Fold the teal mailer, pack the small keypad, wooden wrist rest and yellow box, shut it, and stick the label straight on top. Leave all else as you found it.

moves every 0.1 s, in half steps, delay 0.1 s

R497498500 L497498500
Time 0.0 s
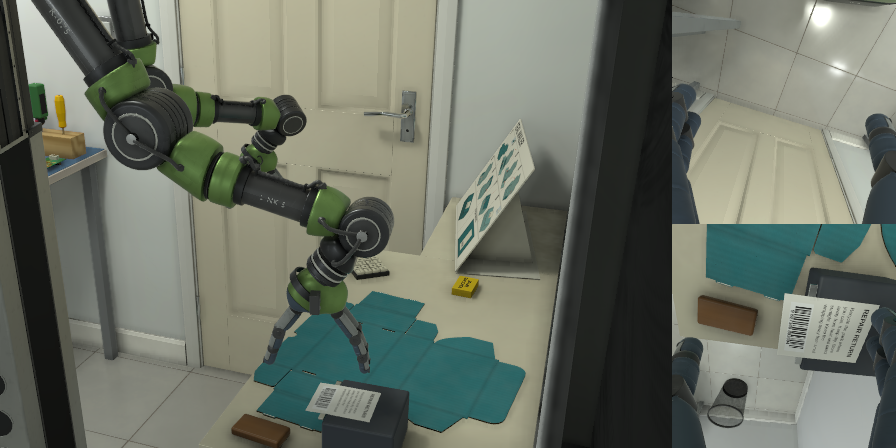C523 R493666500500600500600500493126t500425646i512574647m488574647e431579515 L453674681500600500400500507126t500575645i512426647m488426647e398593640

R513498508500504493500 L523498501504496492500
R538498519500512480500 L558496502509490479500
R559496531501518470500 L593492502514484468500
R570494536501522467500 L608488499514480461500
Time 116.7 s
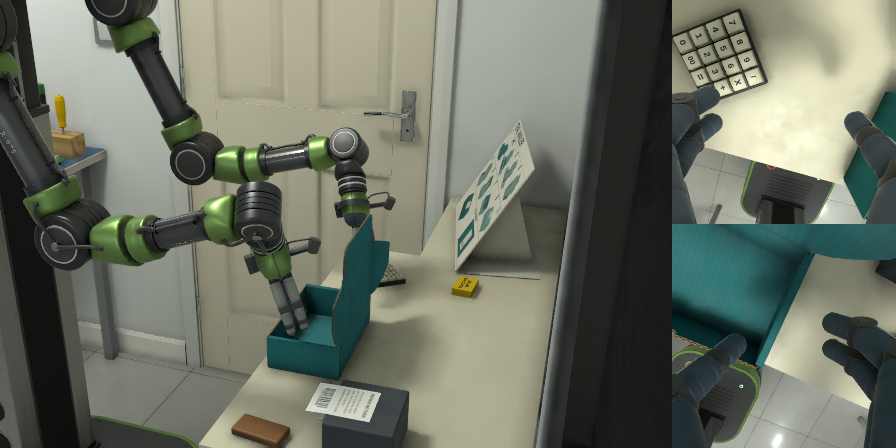C523 R481670540528596498523492403060t500461645i512537646m488538647e388635546 L516679619519598500493501400097t500558646i512443646m488443646e422635654

L534514562498458504500
L533514563498458504500
L530512559497460502500
L520508542498470501500
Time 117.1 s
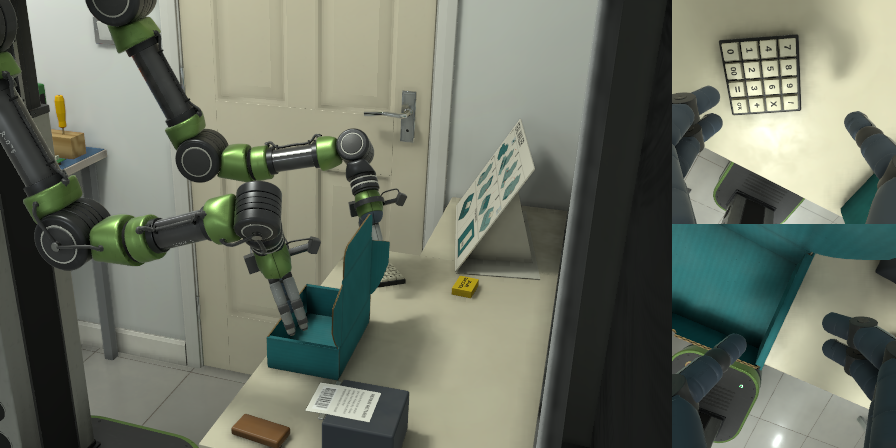C523 R481670540528596498523492403060t500461645i512537646m488538647e388635546 L523682630516599504519501402097t500558646i512443646m488443646e424634656

L511502522
hold
hold
hold
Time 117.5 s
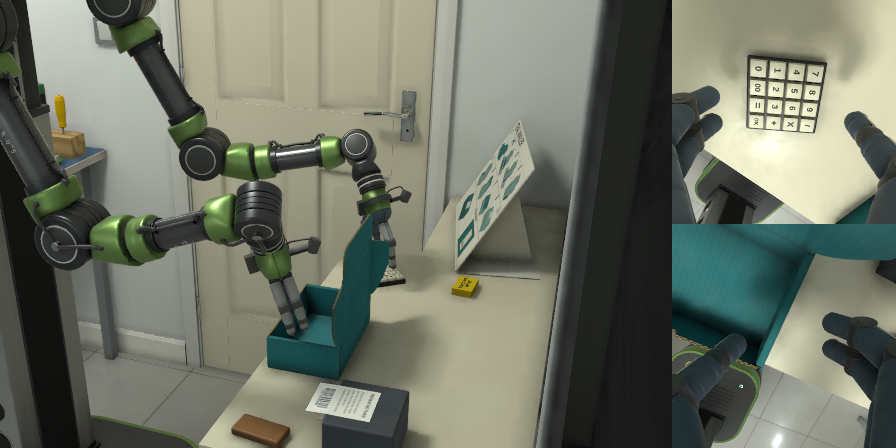C523 R481670540528596498523492403060t500461645i512537646m488538647e388635546 L526683635515599505532500405097t500558646i512443646m488443646e425634657

hold
hold
R497498500
R496498498 L496498498
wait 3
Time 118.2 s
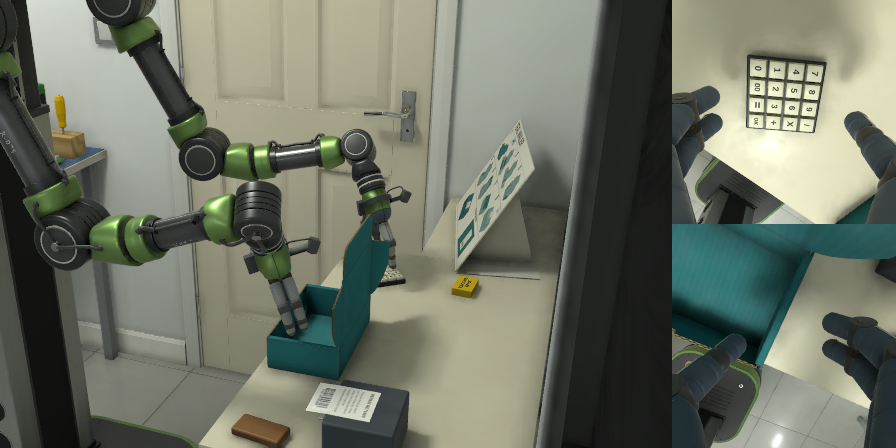C523 R481670540528596498523492403060t500461645i512537646m488538647e388635546 L525683635515599505532500405097t500558646i512443646m488443646e425634657

L503524500t500501499i500499500m500499500
L508548501
L507558503t500501500
L504552502
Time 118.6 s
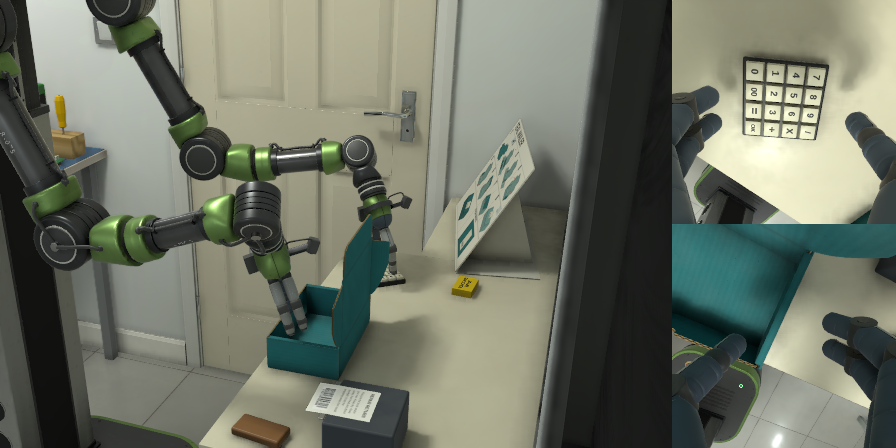C523 R480670540528596498523492403060t500461645i512537646m488538647e388635546 L526688635515599505532500405099t500558645i512443647m488443646e426634657

L498540501
L497532500
L497520500
hold
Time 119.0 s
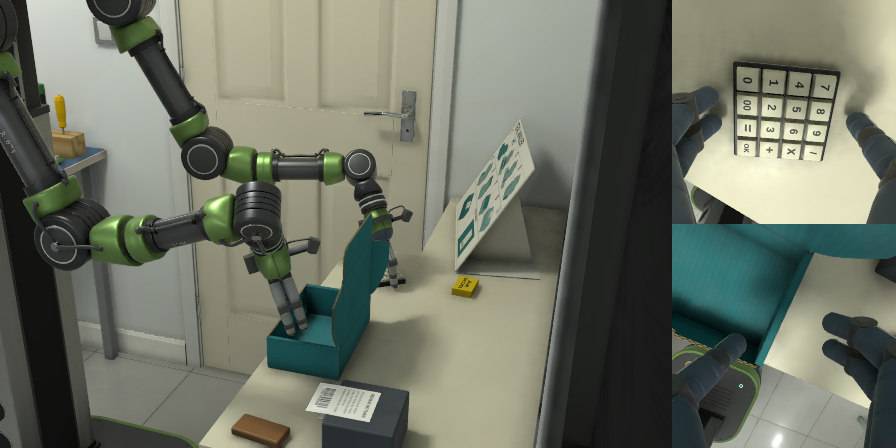C523 R481670540528596498523492403060t500461645i512537646m488538647e388635546 L527695635515599505532500405099t500559646i512443647m488443646e427633657

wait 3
Lt500497500i500504500m500505500
Lt500496500i500505500m500506500
Lt500496500i500505500
Lt500496500i500505500m500506501
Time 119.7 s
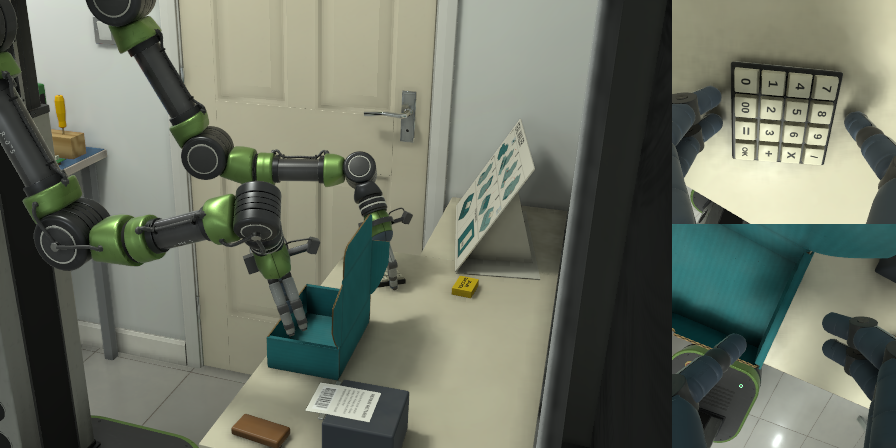C523 R481670540528596498523492403060t500461645i512537646m488538647e388635546 L527696635515599505532500405095t500557646i512446646m488444646e427633657

Lt500496500i500505500m500507501
Lt500496500i500505500
Lt500496500i500505500
Lt500495500i500505500m500505500
Li500501500m500505500
Lt500495500m500505500
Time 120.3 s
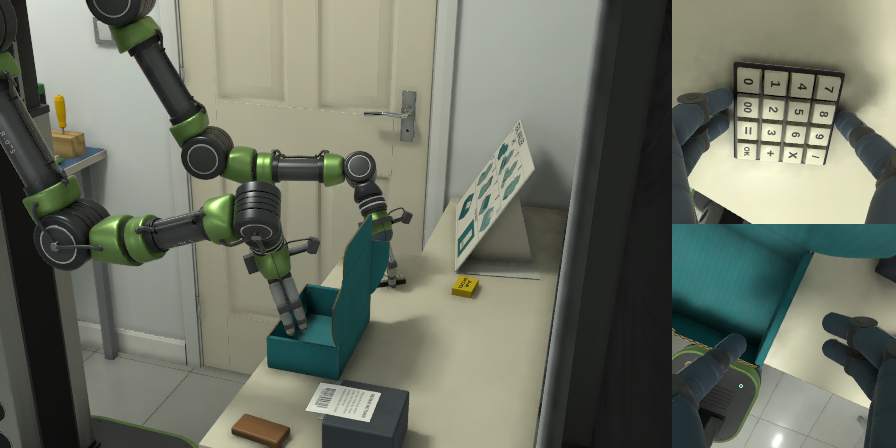C523 R481670540528596498523492403060t500461645i512537646m488538647e388635546 L527696635515599506532501405080t500549646i512453646m488450646e427633657

Lt500501500m500506500
hold
Lm500506500
Lm500506501
Lm500506501
Lt500497500i500502500m500503500
Lt500492500i500506500m500506500
Lt500488500i500509500m500509500
R496498495 L497496500i500509500m500511500
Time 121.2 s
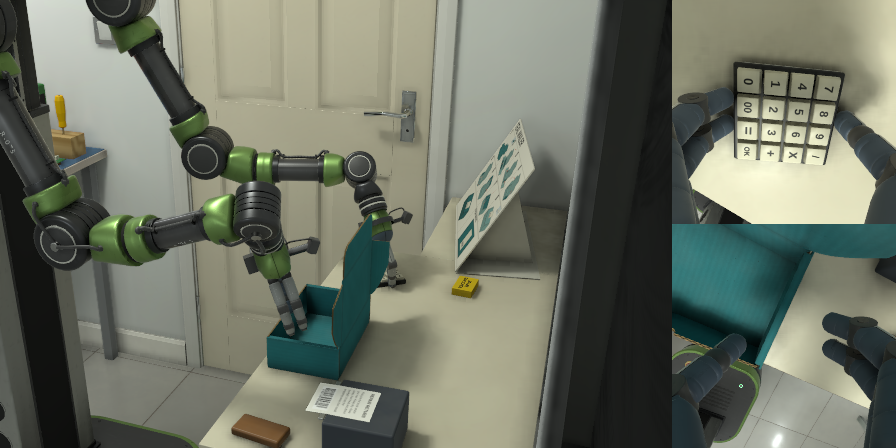C523 R480670540528596498523492403060t500461645i512537646m488538647e388635546 L527696635515599505532501405077t500548646i512454646m488453646e427633657

R490498475501504494500 L497472500t500489500i500510500m500513500
R483498456501506492500 L499442498
R482498458503506493500 L500418500t500488499
L496410498m500511499
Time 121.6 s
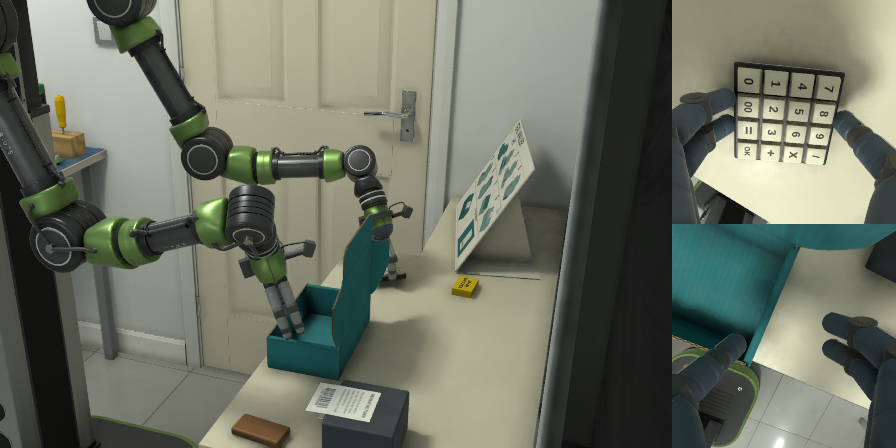C523 R479670535530595498520491402060t500461645i512537646m488538647e386636545 L527691635515599505532500405076t500548646i512455647m488455647e426634657

L493414493500504500500
L487424482500506500500
L475444459500514500500
L458464434499522498500
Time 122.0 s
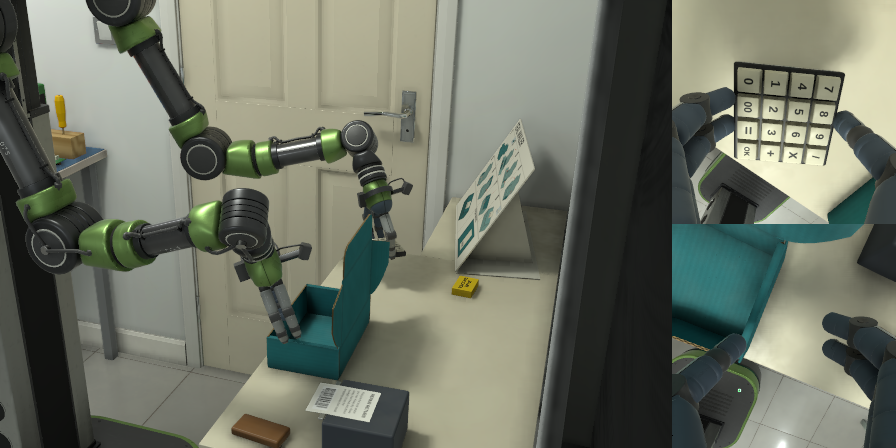C523 R478670533531595498519492402060t500461645i512537646m488538647e385636544 L526677633515599505529500404076t500548645i512455647m488455647e426634657

L443482410499528498500
L432490399499530498500
L427496392499528498500
L426498390499528498500
